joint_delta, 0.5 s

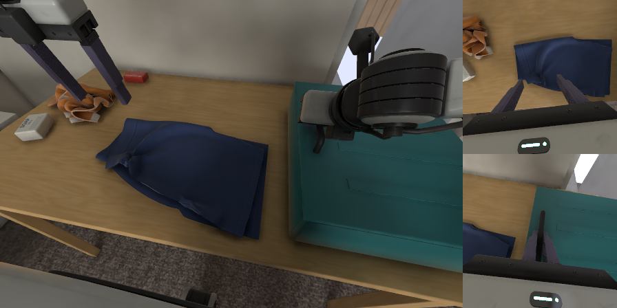R joints 114 35 -107 123 -121 76 -85, 528 -110 886, 71 1 -71, 1 -100 0, 14. L joints 110 66 -78 107 100 -109 46, 428 340 962, 17 0 -99, 5 -100 1, 89. Torso joints 202. Base. Head 11 49. Camera 147 16 1168, 65 13 -75, 20 -98 0

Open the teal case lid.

R535597567507581449451495 L500500500501500500501500 B500500500 E500500
